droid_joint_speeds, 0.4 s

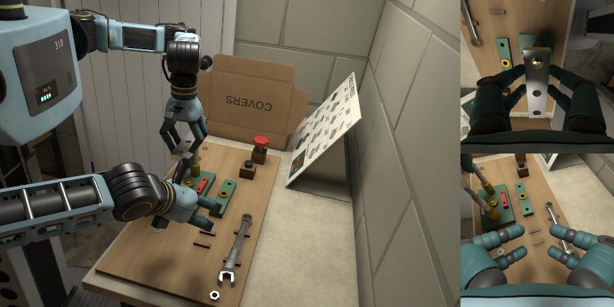R joints 68 74 -83 118 -78 33 -121, 482 -155 992, 37 68 -64, 88 -48 0, 30, tips 19 -23 109, 19 23 109, -19 23 109, -19 -23 109. L joints 85 22 -81 104 -93 98 -110, 414 20 1026, 0 0 -100, -98 18 0, 30, tips 19 23 130, 19 -23 130, -19 -23 131, -19 23 131. Torso joints 738. Base. Camera 563 -669 1443, -4 85 -52, 99 9 7

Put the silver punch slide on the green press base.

[0.00, 0.00, 0.00, 0.00, 0.00, 0.00, 0.00, 0.73, 0.000, 0.000, 0.000, 0.000, 0.000, 0.000, 0.000, 0.000, 0.000, 0.000, 0.000, 0.000, -0.03, 0.01, -0.03, 0.01, -0.04, -0.03, 0.00, 0.86, 0.000, 0.000, 0.000, 0.000, 0.000, 0.000, 0.000, 0.000, 0.000, 0.000, 0.000, 0.000, 0.000, 0.000, 0.000, 0.000]
